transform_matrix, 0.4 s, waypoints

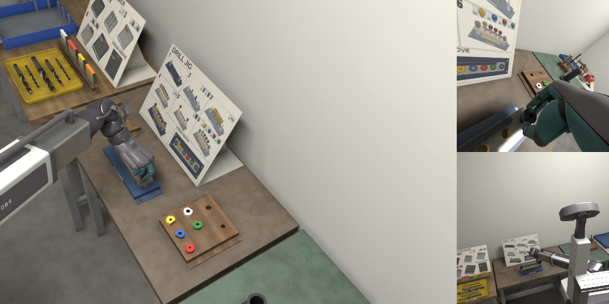R 573 310 96, 0 1 -100, 59 -81 -1, 22, tips 16 28 121, 24 66 123, 6 64 123, -8 29 63, -17 31 56. Base. Camera 361 -523 1093, 36 59 -72, 89 -44 9
matrix: 0.811 0.585 0.002 0.573 0.585 -0.811 0.013 0.310 0.009 -0.009 -1.000 0.096; gripper: 0.022; thumb: 0.016 0.028 0.121; index: 0.024 0.066 0.123; middle: 0.006 0.064 0.123; ring: -0.008 0.029 0.063; little: -0.017 0.031 0.056
base: 0.000 0.000 0.000

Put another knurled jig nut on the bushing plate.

matrix: 0.971 -0.239 0.001 0.574 -0.239 -0.971 0.004 0.311 0.000 -0.004 -1.000 0.096; gripper: 0.007; thumb: 0.018 0.043 0.117; index: 0.023 0.057 0.121; middle: 0.006 0.058 0.121; ring: -0.008 0.029 0.062; little: -0.016 0.030 0.058
